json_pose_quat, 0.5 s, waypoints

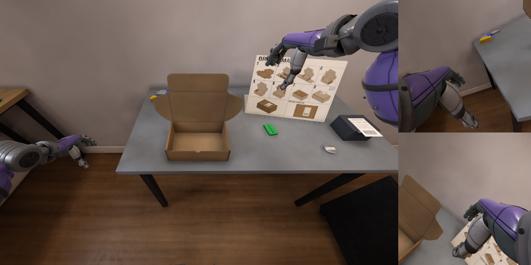R 534 -222 1177, 29 7 -95, 93 20 30, 76, tips 14 1 124, 21 92 125, 4 92 125, -13 93 122. L 451 443 881, 10 -12 -99, -98 -21 -7, 89, tips 15 5 124, 21 -99 125, 4 -99 125, -13 -99 122. Base. Head 0 49. Camera 138 0 1371, 66 0 -75, 0 -100 0
{"right": {"position": [0.534, -0.222, 1.177], "rotation": [0.095, 0.621, 0.769, 0.119], "gripper": 0.076, "thumb": [0.014, 0.001, 0.124], "index": [0.021, 0.092, 0.125], "middle": [0.004, 0.092, 0.125], "ring": [-0.013, 0.093, 0.122]}, "left": {"position": [0.451, 0.443, 0.881], "rotation": [0.014, 0.773, -0.630, 0.074], "gripper": 0.089, "thumb": [0.015, 0.005, 0.124], "index": [0.021, -0.099, 0.125], "middle": [0.004, -0.099, 0.125], "ring": [-0.013, -0.099, 0.122]}, "base": [0.000, 0.000, 0.000], "head": [0.000, 0.851]}

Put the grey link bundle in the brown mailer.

{"right": {"rotation": [0.097, 0.621, 0.769, 0.120]}, "left": {"position": [0.461, 0.470, 0.887], "rotation": [0.011, 0.792, -0.606, 0.068], "thumb": [0.015, 0.004, 0.124]}}
